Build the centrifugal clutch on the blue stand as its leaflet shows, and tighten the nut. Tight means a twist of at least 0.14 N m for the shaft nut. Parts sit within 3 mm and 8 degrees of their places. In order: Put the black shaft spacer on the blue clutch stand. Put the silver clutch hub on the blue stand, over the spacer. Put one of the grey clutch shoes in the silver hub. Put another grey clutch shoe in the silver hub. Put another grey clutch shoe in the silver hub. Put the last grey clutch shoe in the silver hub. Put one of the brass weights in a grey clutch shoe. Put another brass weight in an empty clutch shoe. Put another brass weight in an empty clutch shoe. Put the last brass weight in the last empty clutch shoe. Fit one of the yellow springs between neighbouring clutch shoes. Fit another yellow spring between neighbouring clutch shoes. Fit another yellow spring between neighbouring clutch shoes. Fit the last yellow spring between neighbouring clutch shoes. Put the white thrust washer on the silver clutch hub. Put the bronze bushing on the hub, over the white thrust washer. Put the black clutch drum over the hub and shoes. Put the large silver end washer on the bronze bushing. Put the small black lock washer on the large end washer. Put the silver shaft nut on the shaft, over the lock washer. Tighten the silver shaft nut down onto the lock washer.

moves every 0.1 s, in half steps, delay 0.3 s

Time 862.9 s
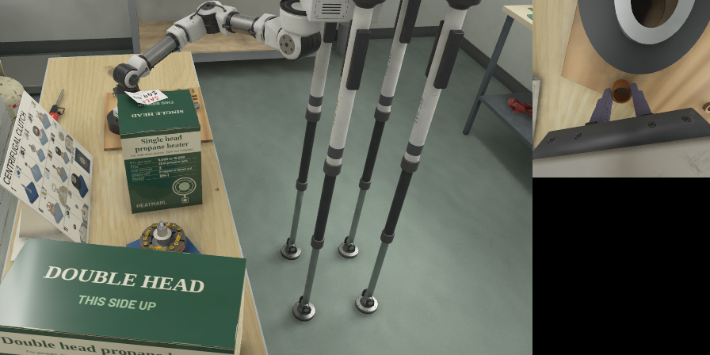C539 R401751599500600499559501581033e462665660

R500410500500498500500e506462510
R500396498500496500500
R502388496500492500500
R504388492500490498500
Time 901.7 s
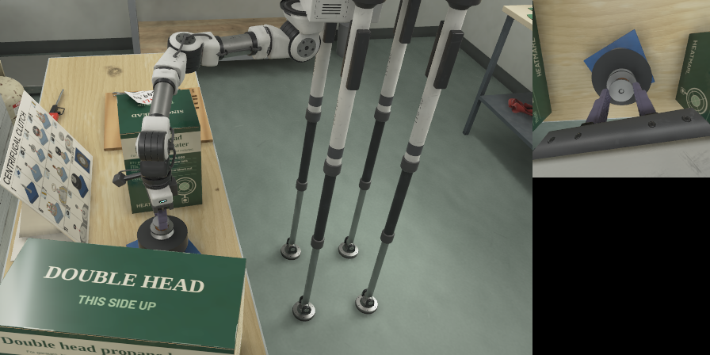C539 R446724473500600499462501593041e452652562

R500510500500500502500
R500510500
R500508500
R500504500
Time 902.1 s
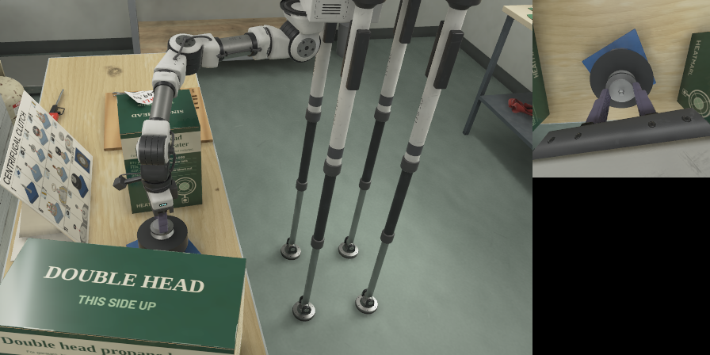C539 R446726473499600499462500593041e452653561

hold
hold
R500500500
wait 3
R500500500500500500510
R500500500500500500507
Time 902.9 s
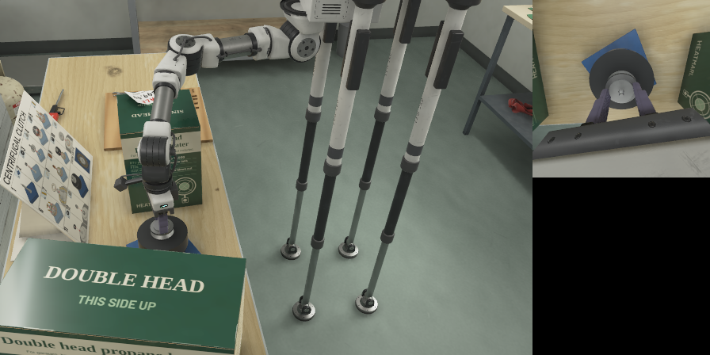C539 R446727473499600499462500593041e452653561

hold
hold
hold
hold
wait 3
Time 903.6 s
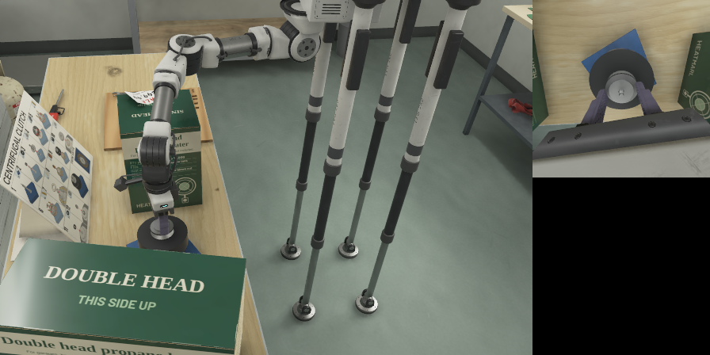C539 R446727473499600499462500593048e452653561

hold
R500492500
R500480500
R500458500
R500436502500500498478
R498414508500502498500
